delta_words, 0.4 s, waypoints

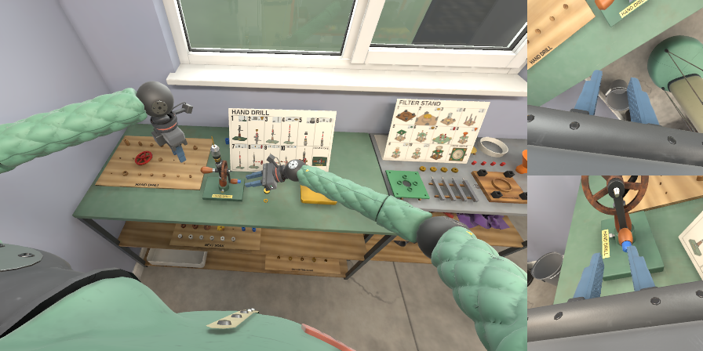R -62 791 584, -92 39 4, 4 0 100, 32. L -279 559 520, 0 100 0, 66 0 -75, 34. Base. Camera 896, 0 79 61, 100 0 0

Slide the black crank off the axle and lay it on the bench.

R left 35 up 40 away 18 tipaway 1 cw 1 tipleft 23 L right 0 B500500500
